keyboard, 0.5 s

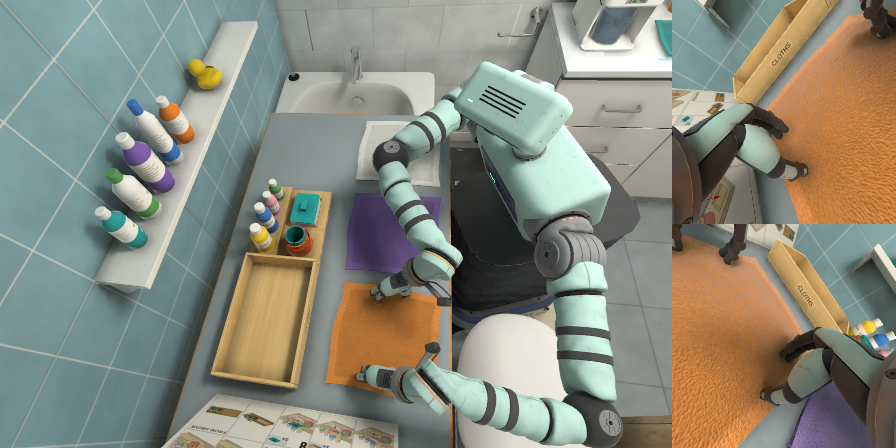R 41 879 279, -1 100 0, -100 -1 -10, 50, tips 12 8 104, 17 71 105, 4 71 105. L 0 877 92, -1 100 0, 98 1 -20, 50, tips 13 -8 105, 17 -71 106, 3 -70 105. Base. Camera 1693, -10 86 49, 99 11 0

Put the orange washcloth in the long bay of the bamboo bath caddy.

R> index 1 0 0 middle -1 -1 1 L> f3 thumb 0 0 -1 index 0 -1 -1 middle 0 -1 0
